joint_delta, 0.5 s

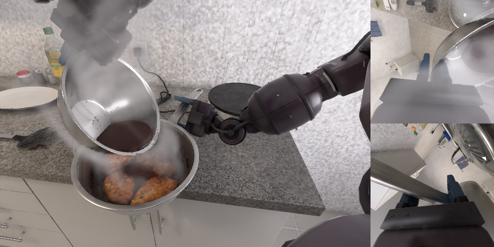R joints 68 92 -93 122 -72 -47 -81, 599 -326 1040, 89 45 7, -21 54 -81, 62. L joints 137 22 -96 87 -87 99 -145, 577 -105 1233, 53 44 -72, -56 -46 -69, 15. Torso joints 217. Camera 191 -53 1343, 65 -49 -58, -60 -80 0

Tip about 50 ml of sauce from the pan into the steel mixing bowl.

R499501504504509500541491 L507493497504495507508485 T501
